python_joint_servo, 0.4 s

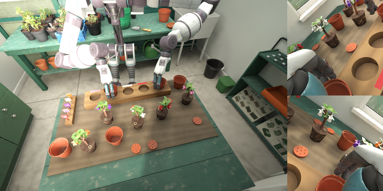R joints 43 24 -51 123 17 -95 46, 562 24 105, 2 -1 -100, 97 22 2, 104, tips 21 -7 154, 30 117 155, 6 116 155. L joints 70 86 -85 133 45 -46 46, 480 340 107, -1 2 -100, -96 29 1, 99, tips 21 2 153, 30 -117 155, 6 -118 154. Torso joints 559. Base. Camera 1141 252 733, -64 -2 -76, -1 100 -1
right.servo_j([0.752, 0.423, -0.886, 2.141, 0.292, -1.658, 0.806])
right.gripper.move(0.104)
right.move_thumb(0.021, -0.007, 0.154)
right.move_index(0.030, 0.117, 0.155)
right.move_middle(0.006, 0.116, 0.155)
left.servo_j([1.224, 1.499, -1.477, 2.314, 0.790, -0.807, 0.801])
left.gripper.move(0.099)
left.move_thumb(0.021, 0.002, 0.153)
left.move_index(0.030, -0.117, 0.155)
left.move_middle(0.006, -0.118, 0.154)
torso.move(0.559)
base.move(0.000, 0.000, 0.000)

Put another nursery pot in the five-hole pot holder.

right.servo_j([0.760, 0.420, -0.881, 2.147, 0.300, -1.672, 0.805])
right.gripper.move(0.110)
right.move_thumb(0.021, -0.008, 0.154)
right.move_index(0.030, 0.123, 0.155)
right.move_middle(0.006, 0.124, 0.155)
left.servo_j([1.233, 1.505, -1.467, 2.322, 0.811, -0.818, 0.790])
left.gripper.move(0.107)
left.move_thumb(0.021, 0.007, 0.153)
left.move_index(0.030, -0.123, 0.155)
left.move_middle(0.006, -0.124, 0.154)
